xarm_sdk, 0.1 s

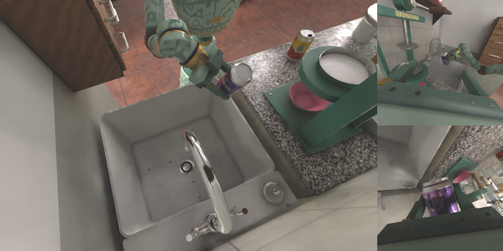R 618 -200 515, 47 61 -64, -68 71 18, 65. L 487 197 710, 46 -88 -11, -88 -45 -10, 110. Camera 905 -428 934, -44 14 -89, 38 93 -5
right.set_servo_cartesian([618.3, -199.8, 514.9, 164.3, 48.5, -147.9])
right.set_gripper_position(503)
left.set_servo_cartesian([487.1, 196.8, 709.6, -136.8, -81.2, -105.7])
left.set_gripper_position(850)

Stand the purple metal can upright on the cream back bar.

right.set_servo_cartesian([615.4, -197.6, 511.6, 159.3, 48.1, -152.9])
right.set_gripper_position(494)
left.set_servo_cartesian([487.0, 196.8, 709.6, -136.8, -81.2, -105.6])
